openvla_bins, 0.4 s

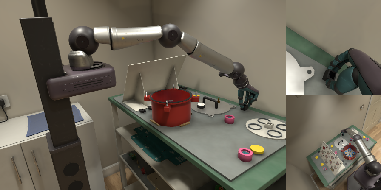R 535 53 1033, 8 94 33, 89 -21 40, 20, tips 15 26 125, 24 61 126, 6 62 125, -10 40 59, -21 39 54. Base. Camera 471, -8 -94 -33

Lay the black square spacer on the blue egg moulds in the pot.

77 91 111 128 130 128 16 128 128 128 128 128 128 128 128 128 128 129 127 128 129 127 128 128 128
